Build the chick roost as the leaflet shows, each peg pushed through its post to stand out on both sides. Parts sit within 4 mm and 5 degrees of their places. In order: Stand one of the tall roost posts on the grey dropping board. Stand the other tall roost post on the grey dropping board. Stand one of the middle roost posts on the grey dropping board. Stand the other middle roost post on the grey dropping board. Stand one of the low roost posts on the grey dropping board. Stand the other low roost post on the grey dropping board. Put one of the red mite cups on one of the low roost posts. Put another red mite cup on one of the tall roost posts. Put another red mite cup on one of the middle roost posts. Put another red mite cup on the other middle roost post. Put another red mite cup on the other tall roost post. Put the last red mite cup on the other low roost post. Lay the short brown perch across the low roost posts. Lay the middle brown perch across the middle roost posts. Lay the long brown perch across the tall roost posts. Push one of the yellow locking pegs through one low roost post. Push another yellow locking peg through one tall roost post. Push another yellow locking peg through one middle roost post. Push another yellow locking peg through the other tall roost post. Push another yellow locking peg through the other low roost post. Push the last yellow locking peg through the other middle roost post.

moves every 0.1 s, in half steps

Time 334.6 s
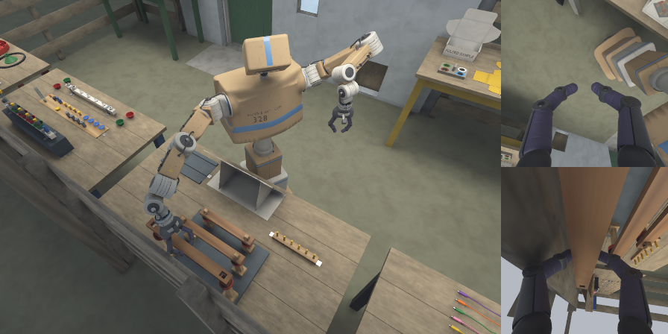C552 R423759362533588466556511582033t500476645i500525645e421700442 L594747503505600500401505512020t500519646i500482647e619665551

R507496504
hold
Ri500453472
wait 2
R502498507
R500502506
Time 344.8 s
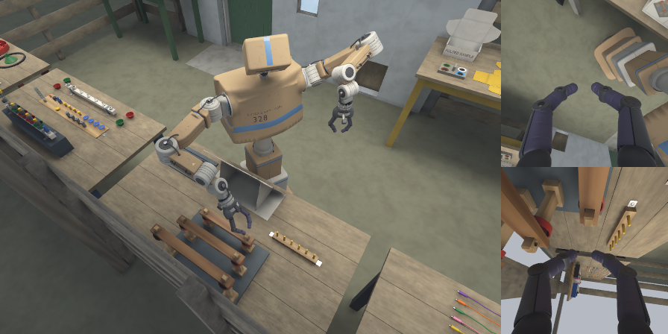C552 R482779391547578459557509582022t500480646i500519647e402714449 L594747503505600500401505512020t500519646i500482647e618665550

R590538544502496486500
R586546540501494487500e542528479
R583554540500490489500
R576562536498488487500
R570570534498486487500
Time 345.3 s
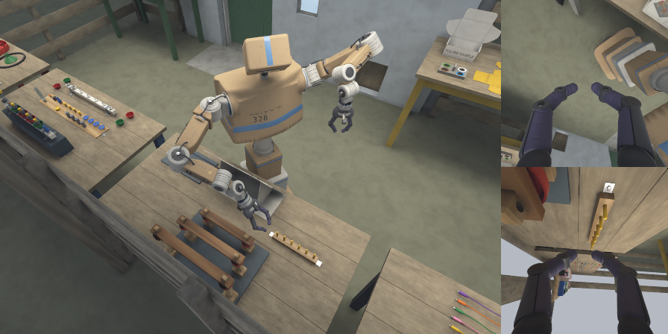C552 R504793401558573463552502585022t500480646i500519647e412723444 L594747503505600499401505512020t500519646i500482647e618665550

R559572528498484490500
R549568524497484492500
R536554517498488493500
R527542515498490493500
R513520510
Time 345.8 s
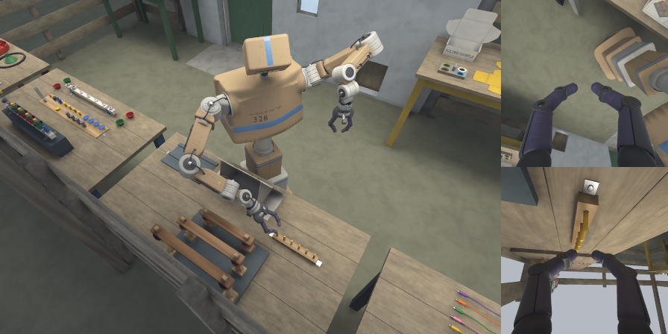C552 R515808405566569469542500591022t500480646i500519647e420734444 L594747503504600499401505512020t500519646i500482647e618665551

hold
R499498501
hold
R499500501
R497516500
R497534500
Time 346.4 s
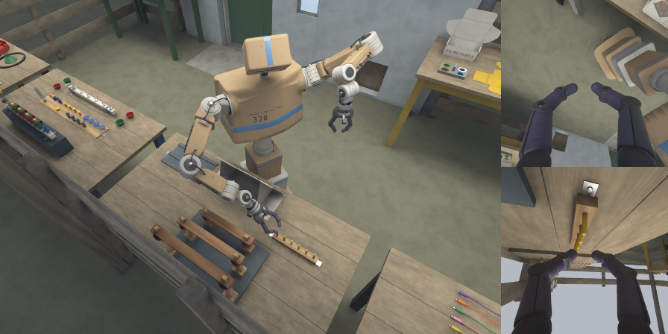C552 R515810405566568469542500591022t500480646i500519647e421736444 L594747504504600499401505512020t500519646i500482647e618665551

R497540500
R499534501
R499528501500502500500
R500520503
R500512503
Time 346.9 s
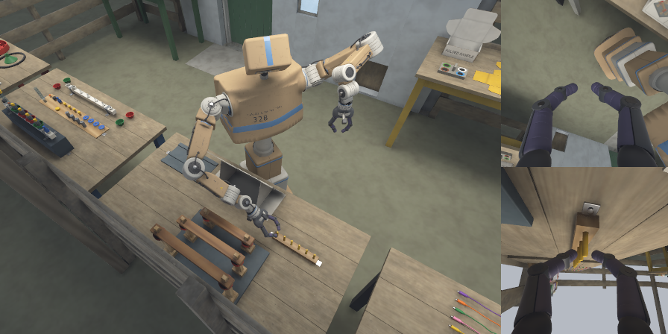C552 R515819405566568469542500591022t500480646i500519647e423741445 L594747504505600499401505512020t500519646i500482647e618665551

R499506501
Re508496497
hold
hold
Rt500505500i500495500
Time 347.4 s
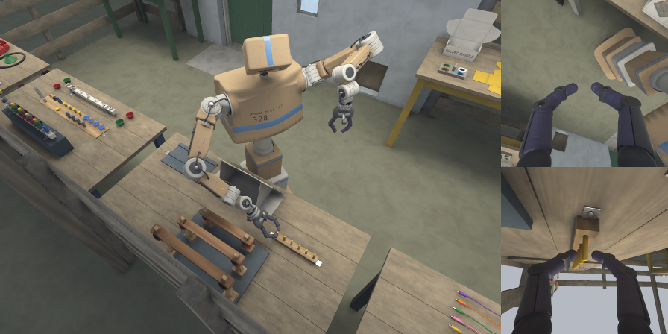C552 R515820405566568469543500591022t500480646i500519647e424741445 L594747503504600499401505512020t500519646i500482647e619665550

hold
Rt500505500i500495500
Rt500505500i500494500
Rt500505500i500495500
Rt500505500i500494500
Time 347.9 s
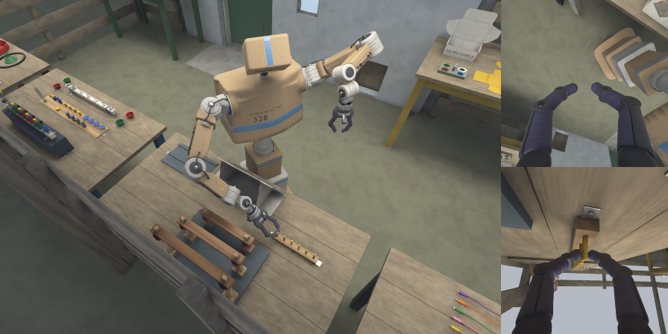C552 R515820405566568469543500591008t500488646i500512647e424741445 L594747504504600500401505512020t500519646i500482647e619665550

Rt500501499i500497498
Rt500504498i500492496
Rt500507496i500488494
hold
R500496503t500508497
